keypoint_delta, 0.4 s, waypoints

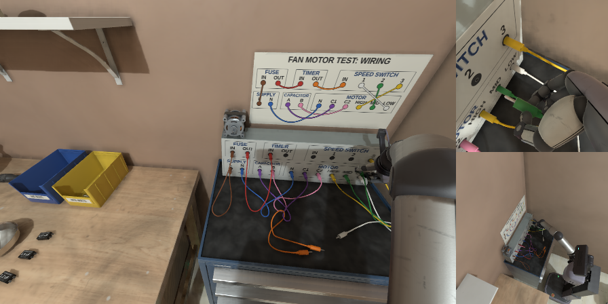R 458 436 432, -36 74 56, 87 49 -8, 2, tips 15 28 90, 15 48 92, 5 38 53, -8 36 47. Base. Head 6 38. Camera 1530, 0 61 79, 100 0 0

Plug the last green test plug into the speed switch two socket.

R501501510506505500498500499t500505498i501494498m500500500r500500500 B500500500 E500500
